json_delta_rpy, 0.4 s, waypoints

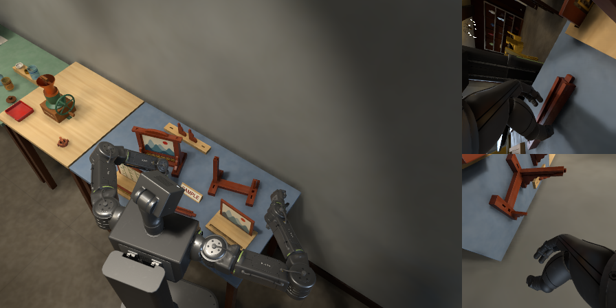R 480 -389 1031, 56 -52 -65, 68 73 0, 31, tips 12 17 104, 20 61 105, 5 61 105, -8 34 56, -18 32 50. L 376 148 834, 0 -50 -87, 100 0 0, 45, tips 13 -11 104, 20 -68 105, 5 -68 105, -8 -33 56, -18 -33 50. Base. Camera -416 -392 2523, 57 17 -81, 33 -94 4

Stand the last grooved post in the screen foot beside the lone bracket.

{"right": {"position": {"x": 0.2, "y": -0.4, "z": -0.2}, "rotation": {"roll": 0.2, "pitch": 0.5, "yaw": 0.5}, "grip": 0.38, "thumb": {"thumb_x": 0.2, "thumb_y": 0.1, "thumb_z": 0.0}, "index": {"index_x": 0.0, "index_y": -0.6, "index_z": 0.0}, "middle": {"middle_x": 0.0, "middle_y": 0.1, "middle_z": 0.0}, "ring": {"ring_x": 0.0, "ring_y": 0.0, "ring_z": -0.1}, "little": {"little_x": 0.2, "little_y": 0.0, "little_z": 0.1}}, "left": {"position": {"x": 1.3, "y": -3.0, "z": -16.9}, "rotation": {"roll": 0.0, "pitch": -0.1, "yaw": 0.0}, "grip": 0.56, "thumb": {"thumb_x": 0.2, "thumb_y": 0.6, "thumb_z": -0.1}, "index": {"index_x": 0.0, "index_y": -0.2, "index_z": 0.0}, "middle": {"middle_x": 0.0, "middle_y": -0.2, "middle_z": 0.0}, "ring": {"ring_x": 0.5, "ring_y": -0.2, "ring_z": -0.6}, "little": {"little_x": -0.6, "little_y": 0.5, "little_z": 0.7}}}
